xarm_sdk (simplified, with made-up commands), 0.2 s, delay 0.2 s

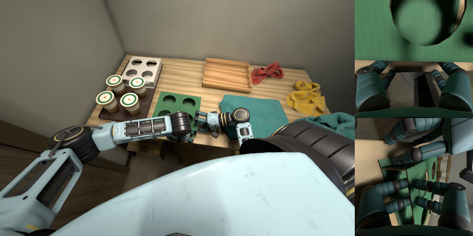R 340 -199 849, 42 77 -48, 33 36 87, 0, tips 19 -10 108, 19 6 103, -19 9 103, -19 -7 105. L 308 -120 817, 15 -9 -98, -53 -85 0, 81, tips 18 48 131, 19 -49 131, -19 -48 131, -19 48 131. Base. Camera 112 -25 1388, 46 -18 -87, -37 -93 0
right.set_servo_cartesian([340.2, -198.7, 849.0, 118.7, -6.1, 148.0])
right.set_gripper_position(0)
right.move_thumb(18.6, -9.7, 108.3)
right.move_index(18.6, 5.7, 103.4)
right.move_middle(-18.6, 9.4, 102.7)
right.move_ring(-18.6, -7.0, 105.3)
left.set_servo_cartesian([307.7, -120.1, 816.9, -179.7, -10.1, -31.9])
left.set_gripper_position(614)
left.move_thumb(18.4, 48.3, 131.2)
left.move_index(18.6, -48.6, 130.8)
left.move_middle(-18.6, -48.1, 131.0)
left.move_ring(-18.6, 47.8, 130.8)
base.move(0.0, 0.0, 0.0)

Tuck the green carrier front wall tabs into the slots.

right.set_servo_cartesian([341.1, -198.5, 847.7, 118.8, -4.3, 148.3])
right.move_thumb(18.5, -0.8, 98.8)
right.move_index(18.6, -0.3, 100.4)
right.move_middle(-18.6, 0.0, 100.1)
right.move_ring(-18.6, 4.0, 93.3)
left.set_servo_cartesian([294.6, -109.8, 830.1, -179.7, -10.0, -31.9])
left.set_gripper_position(782)
left.move_thumb(19.5, 60.1, 130.7)
left.move_index(18.6, -58.9, 131.4)
left.move_middle(-18.6, -62.0, 130.0)
left.move_ring(-18.6, 62.0, 130.7)
